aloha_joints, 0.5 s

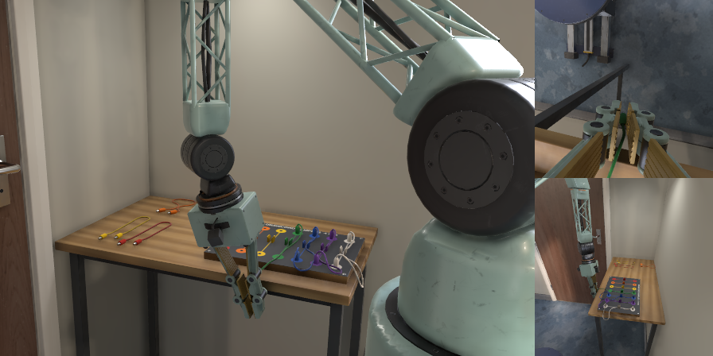R joints 34 53 129 -77 16 134, 427 -377 753, -23 -17 -96, 97 -4 -23, 9. Torso joints 162. Base. Camera 85 531 1284, 32 -91 -25, -94 -34 3
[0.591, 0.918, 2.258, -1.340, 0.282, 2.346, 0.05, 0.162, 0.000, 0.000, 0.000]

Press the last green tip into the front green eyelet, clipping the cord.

[0.510, 0.766, 2.351, -1.077, 0.308, 2.142, 0.00, 0.162, 0.000, 0.000, 0.000]
